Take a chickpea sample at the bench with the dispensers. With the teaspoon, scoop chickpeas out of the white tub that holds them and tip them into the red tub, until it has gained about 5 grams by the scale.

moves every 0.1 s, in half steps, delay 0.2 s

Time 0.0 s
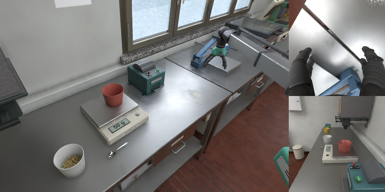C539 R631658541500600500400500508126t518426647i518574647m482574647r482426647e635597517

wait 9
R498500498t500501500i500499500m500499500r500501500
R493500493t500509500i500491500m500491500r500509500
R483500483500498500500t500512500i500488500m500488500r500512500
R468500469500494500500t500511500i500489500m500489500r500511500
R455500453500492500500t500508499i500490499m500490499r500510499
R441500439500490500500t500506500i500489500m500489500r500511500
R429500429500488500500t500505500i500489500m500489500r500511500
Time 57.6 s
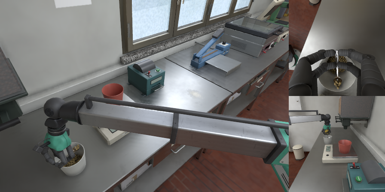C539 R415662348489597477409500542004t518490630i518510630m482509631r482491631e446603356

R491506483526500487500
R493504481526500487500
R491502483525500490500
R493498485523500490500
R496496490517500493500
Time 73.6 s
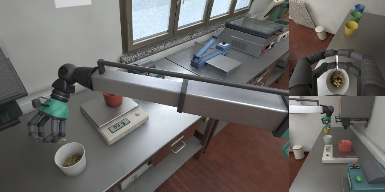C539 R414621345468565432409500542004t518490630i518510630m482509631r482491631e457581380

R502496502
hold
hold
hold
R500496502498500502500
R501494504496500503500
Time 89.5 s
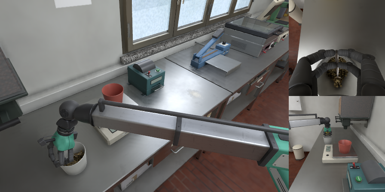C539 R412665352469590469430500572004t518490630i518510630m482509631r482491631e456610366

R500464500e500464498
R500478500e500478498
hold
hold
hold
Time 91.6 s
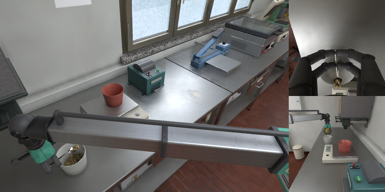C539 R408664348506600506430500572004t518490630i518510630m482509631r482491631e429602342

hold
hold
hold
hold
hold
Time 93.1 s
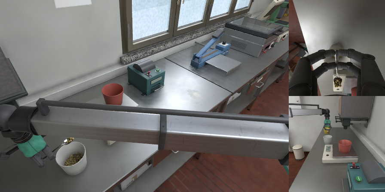C539 R407648347511599510430500572004t518490630i518510630m482509631r482491631e426589339

hold
hold
hold
hold
hold
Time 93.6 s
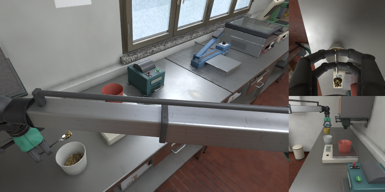C539 R407642347510599510430500572004t518490630i518510630m482509631r482491631e426581339

R500500498498500502500t500504499r500513490
R497500496497500505500
R495502495493500507500
R493502493490500510500
R493502493488500512500
R493500493486500515500
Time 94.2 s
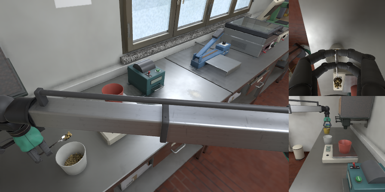C539 R407642346507600507430500572004t518490630i518510630m482509631r482491631e427581340

R493500493486500515500
R493500493488500512500
R493498493488500512500
R495496493486500513500
R495494495486500513500
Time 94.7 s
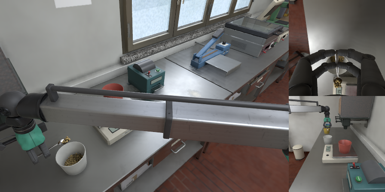C539 R404643344493600494430500572004t518490630i518510630m482509631r482491631e433581345

R495494497488500512500
R497494496492500510500
R498496498495500507500
hold
hold
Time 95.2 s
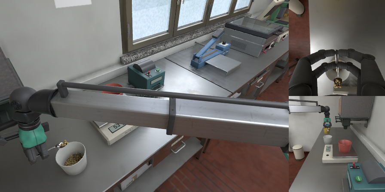C539 R403641342483597483430500572004t518490630i518510630m482509631r482491631e438581349

hold
hold
hold
hold
hold
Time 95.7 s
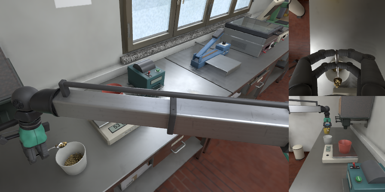C539 R402641342482597483430500572004t518490630i518510630m482509631r482491631e438581349

hold
hold
R500498500498500500500
R502496502496500503500
R503494504493500507500
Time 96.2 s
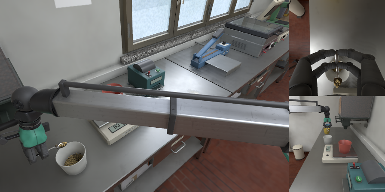C539 R402641342482597483430500572004t518490630i518510630m482509631r482491631e438581349

R505490503490500512500
R505490505488500512500
R505488505488500512500
R505490503492500510500
R504494501495500505500
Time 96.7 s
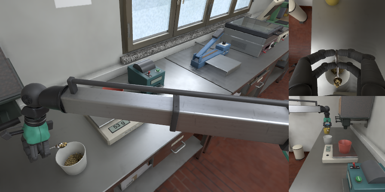C539 R403639343474593475430500572004t518490630i518510630m482509631r482491631e444581355

hold
hold
R500500500502502502500
R500498500505502505500
R500498500508504509500
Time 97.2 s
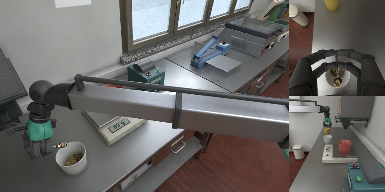C539 R404637343471591472430500572004t518490630i518510630m482509631r482491631e446581356

R502498500510508510500
R502496498512508512500
R502494498515508514500
R502494500515508514500
R502492498512508512500
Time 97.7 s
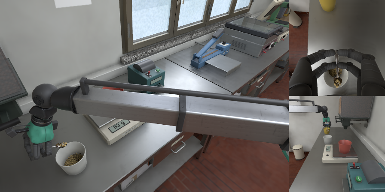C539 R403637343461590482435487575004t518490630i518510630m482509631r482491631e453581350

R500494498508506509500
R500496500505504505500
hold
hold
hold
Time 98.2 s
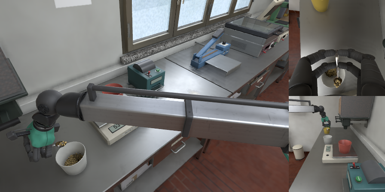C539 R403635344453588492441475577004t518490630i518510630m482509631r482491631e457581345

R500498500502502502500
R502496500505502503500
R502494498507504507500
R500492500510506508500t500505498m500493497
R502490498512506510500
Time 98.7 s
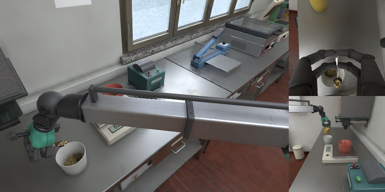C539 R404635344451587495442472577004t518490630i518510630m482509631r482491631e458581344

R502488498512506510500
R502490498508506509500
R500494500505504505500
hold
hold
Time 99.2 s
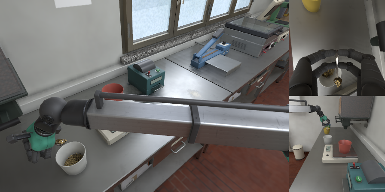C539 R404632344444582505450461577004t518490630i518510630m482509631r482491631e463581338

R500500500
hold
hold
R500502500500498498500
R500508498501498494500
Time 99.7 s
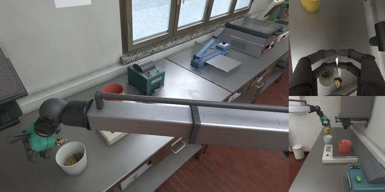C539 R403632344443582506450460577004t518490630i518510630m482509631r482491631e463581338

R498514498502496487500
R495518497503494481500
R496524499502494475500
R497526496503494471500
R498526498505492469500
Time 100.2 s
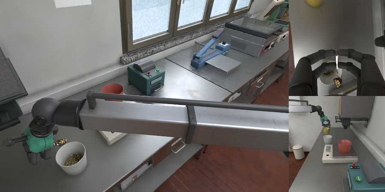C539 R403635343453588505443465574004t518490630i518510630m482509631r482491631e459581338

R500524498504492467500
R500520500504494465500
R502514502504496467500
R507510505504496467500
R512506512504494467500
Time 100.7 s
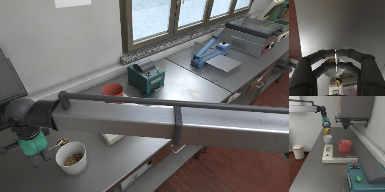C539 R404642343484598507429484569004t518490630i518510630m482509631r482491631e439581337

R522502531505492471500
R534498553506490477500
R537498575503490485500
R536498587503492493500
R532500590501492496500
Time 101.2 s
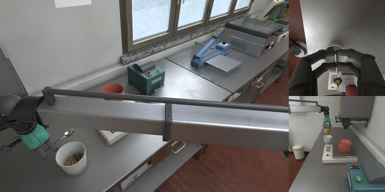C539 R412642354507599511422499563004t518490630i518510630m482509631r482491631e432581345

R530500590500494498500
R528500591500494500500
R528500592502494500500
R528500591502494500500
R528500591500494500500
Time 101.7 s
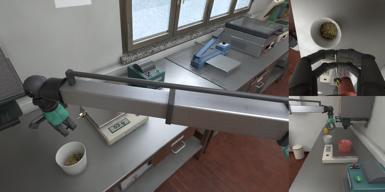C539 R419642377508599511419500558004t518490630i518510630m482509631r482491631e438581363

R532500592500494500500
R534500589502494500500
R536500587502496500500
R538500587500496500500
R543500586
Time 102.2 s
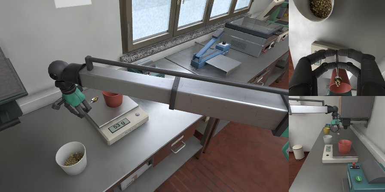C539 R429642404507599512415500553004t518490630i518510630m482509631r482491631e449581389

R547500583498500502500
R546502577491500506500
R542504568483500509500
R531502547476500514500
R517498527473500517500
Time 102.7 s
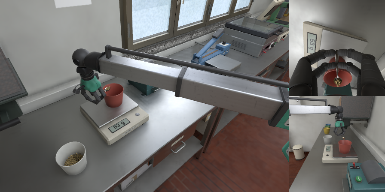C539 R440642424504600507415500552004t518490630i518510630m482509631r482491631e459581407

R509494515473500517500
R506490509471500517500
R506486509471500519500
R506482509471500519500
R506478509471500517500
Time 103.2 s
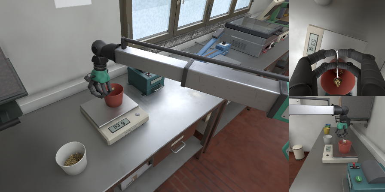C539 R444640430486597478415499552004t518490630i518510630m482509631r482491631e474581431

R506474513471500517500
R509470515471500517500
R511464514471500517500
R511460514471500517500
R511456518471500517500
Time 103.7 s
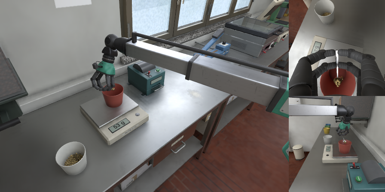C539 R445633432472585456415500553004t518490630i518510630m482509631r482491631e482581444

R512452520471500519500
R512450522471500519500
R512448522471500517500
R514448522472500515500
R511454518476500514500
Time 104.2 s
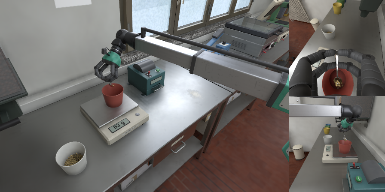C539 R448619438458561433415500553004t518490630i518510630m482509631r482491631e494581463

R511462514482500511500
R506474509487500508500
R503484506493500505500
hold
R500498500498500500500
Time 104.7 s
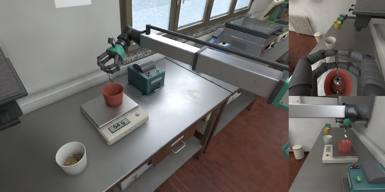C539 R451609441453546425415499553004t518490630i518510630m482509631r482491631e498581470

R500498500
hold
hold
hold
R502502489500496500500
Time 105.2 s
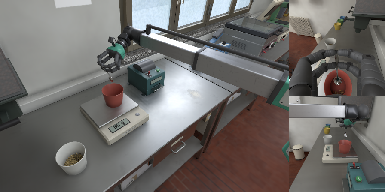C539 R451609441453545424415500553004t518490630i518510630m482509631r482491631e498581471

R504502477500492500500
R505502457500488500500
R507502438500482500500
R510506417502476500500
R510510405506472497500t500505497m500493498r500512490
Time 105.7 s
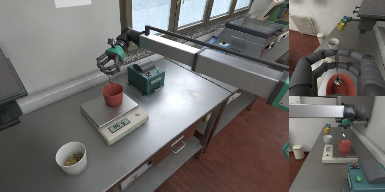C539 R452609434459546421411500547004t518490630i518510630m482509631r482491631e497581467

R511514401508470497500
R513520400510470496500
R514524404514470498500
R514530408516468497500
R514536416520470497500
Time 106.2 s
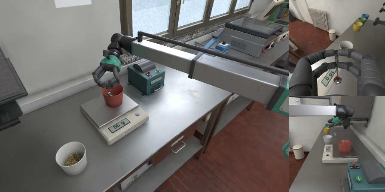C539 R456613407482552417402500521004t518490630i518510630m482509631r482491631e488581447

R514540427524474498500
R516540438526476499500
R515540449529478501500
R515540459529478503500
R518538464529478503500
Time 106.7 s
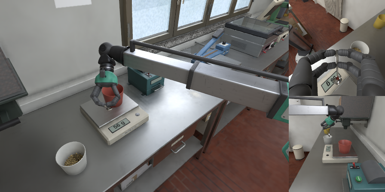C539 R461625386504571430400500494004t518490630i518510630m482509631r482491631e480581418

R521534470527476503500
R523530472523474506500
R524526475521472506500
R526522477519470505500
R527518479517468505500
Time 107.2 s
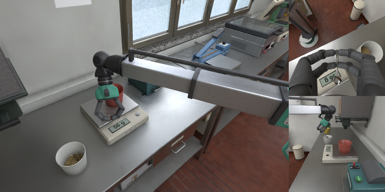C539 R467634378515586451405499470004t518490630i518510630m482509631r482491631e481581398

R529516483516468507500
R530512487514468508500
R528512487514468508500
R527510489514468510500
R527508493512468508500
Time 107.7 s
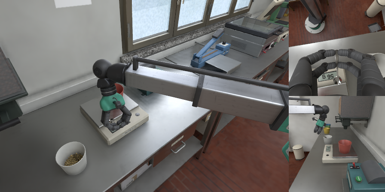C539 R475639374521593470418500442004t518490630i518510630m482509631r482491631e485581384

R526508496510466508500m500492496
R524510496508466509500
R524508498508468509500
R523506502508468511500
R521506502508466511500
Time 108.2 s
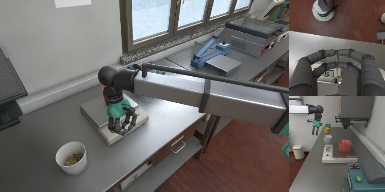C539 R482641373520597485440500420004t518490630i518510630m482509631r482491631e494581375

R519504505506466509500
R517504505504466510500
R516504507504466510500
R512502508504466510500
R510502508504466510500
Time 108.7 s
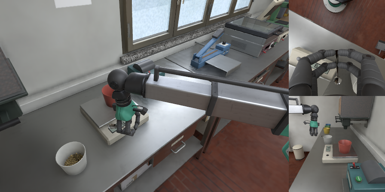C539 R486642375514599495467500406004t518490630i518510630m482509631r482491631e501581371

R508502509502466510500
R506502509502466510500
R504502511500466510500
R500500512500466510500
R498500511500466510500
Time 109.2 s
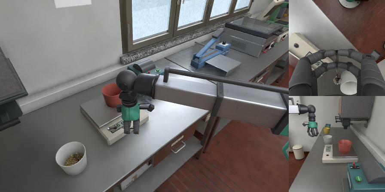C539 R488643378505600500502500400004t518490630i518510630m482509631r482491631e509581370

R496500511500464510500
R494500511497464509500
R492500510497468509500
R491500506497472507500
R493500505497476505500
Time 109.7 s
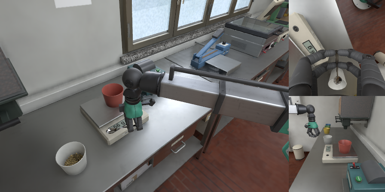C539 R487643380497600499532500405004t518490630i518510630m482509631r482491631e512581372

R495500505499484504500
R496500503500490502500
hold
hold
hold
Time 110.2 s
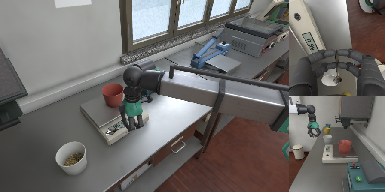C539 R485642381494600497548500412004t518490630i518510630m482509631r482491631e513581375

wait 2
R500506500e502506502
R500516500e500516502
R500528500t500504499i500488492r500512491e500528502
R500540500e500536502
R500550500e500544502
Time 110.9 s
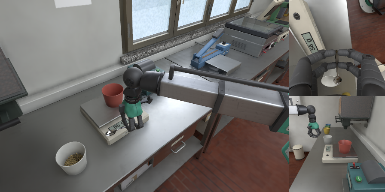C539 R485644381494600497547500412004t518490630i518510630m482509631r482491631e513583375

R500558500e498544500
R500558500e500544500
R500554500e500544502
R500556500498500502500e500544502
R500556500e500542502
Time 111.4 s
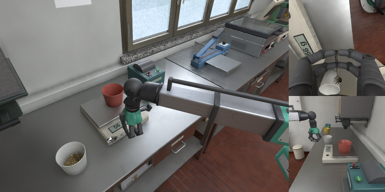C539 R485656381494600497547500412004t518490630i518510630m482509631r482491631e513594375

R500558500e498544500
R498556500e498544500
R500558500e498542500
R500556500e500544500
R500558500e500544500
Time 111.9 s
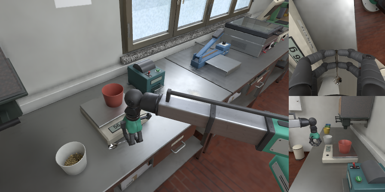C539 R485670381493600497547500412004t518490630i518510630m482509631r482491631e513609375

R500556500e500544500
R500556500e500544500
R500554500e500544500
R500548500e500544500
R500536500e500538500
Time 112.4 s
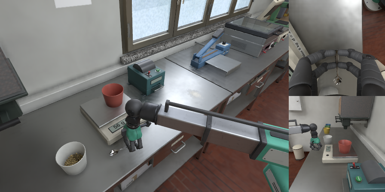C539 R485681381493600497547500412004t518490630i518510630m482509631r482491631e513619375

R500520500e500520500
R500506500
hold
hold
Rt500503499i500493495m500495498r500507495
